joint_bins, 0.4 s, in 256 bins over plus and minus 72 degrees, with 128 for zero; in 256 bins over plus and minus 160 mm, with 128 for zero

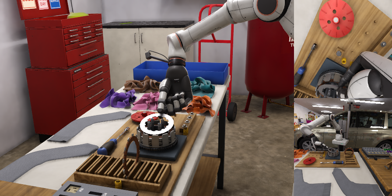R joints 11 44 72 -4 105 25, 654 75 111, -29 91 -30, -2 -32 -95, 0, tips 21 55 176, 23 77 179, 9 64 90, -14 60 80, -31 60 72. Torso joints 453. Base. Camera 11 933 506, 61 -74 -30, -78 -63 -4

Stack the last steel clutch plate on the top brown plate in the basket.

129 130 125 126 130 126 4 128 124 129 127 133 128 127 126 137 128 125 135 128 126 135 128 128 128 128
